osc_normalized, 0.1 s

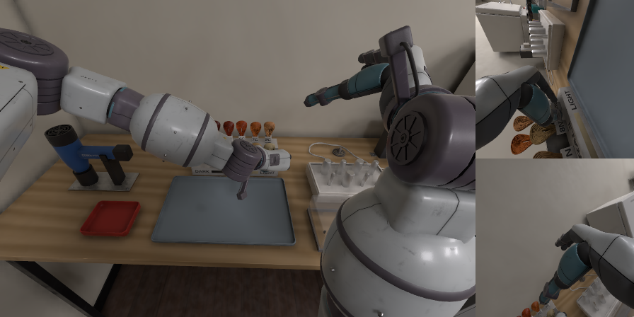R 672 24 401, 62 68 -39, 79 -52 33, 119, tips 21 -14 152, 30 130 154, 6 130 155. L 805 176 55, 72 38 -58, -48 88 -1, 11, tips 22 -36 153, 24 -78 154, 9 -56 79. Camera 226 36 539, 71 32 -63, 42 -91 0

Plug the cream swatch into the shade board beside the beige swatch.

[0.000, 0.000, 0.000, 0.000, 0.000, 0.000, -1.00, 0.000, 0.000, 0.000, 0.000, 0.000, 0.000, 0.000, 0.000, 0.000, -0.016, -0.008, 0.018, 0.000, 0.000, 0.000, 0.78, -0.001, 0.012, 0.000, -0.001, -0.017, 0.001, 0.000, 0.000, 0.000]
